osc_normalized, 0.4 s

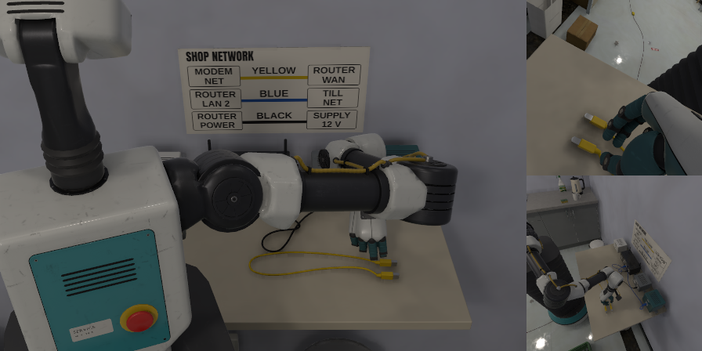R 227 -575 59, 16 -23 -96, -88 40 -24, 12, tips 15 33 124, 23 60 125, 6 60 125, -10 40 66, -21 39 59. Base. Camera -657 -25 994, 77 -25 -59, -33 -95 -2

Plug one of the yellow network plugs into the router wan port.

[-0.058, -0.052, -0.166, -0.002, -0.010, 0.035, 0.77, 0.000, 0.000, 0.000, 0.000, 0.000, 0.000, 0.000, 0.000, 0.000, 0.000, 0.000, 0.000, 0.000, 0.000, 0.000, 0.000, 0.000, 0.000]
